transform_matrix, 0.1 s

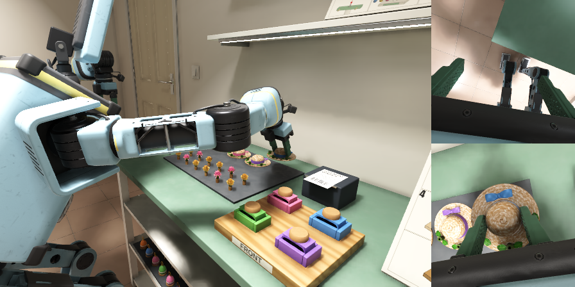R 708 -417 93, 43 -8 -90, -17 -99 0, 50. L 366 215 205, 0 0 -100, 0 -100 0, 110. Base. Camera -104 -849 407, 69 65 -31, 68 -73 0
right matrix: 0.886 -0.171 0.430 0.708 -0.154 -0.985 -0.075 -0.417 0.436 0.001 -0.900 0.093; gripper: 0.050
left matrix: 1.000 0.000 0.001 0.366 0.000 -1.000 -0.001 0.215 0.001 0.001 -1.000 0.205; gripper: 0.110
base: 0.000 0.000 0.000

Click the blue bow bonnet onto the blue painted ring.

right matrix: 0.889 -0.171 0.426 0.697 -0.153 -0.985 -0.075 -0.429 0.432 0.002 -0.902 0.142; gripper: 0.040
left matrix: 1.000 0.000 0.000 0.366 0.000 -1.000 -0.001 0.215 0.000 0.001 -1.000 0.205
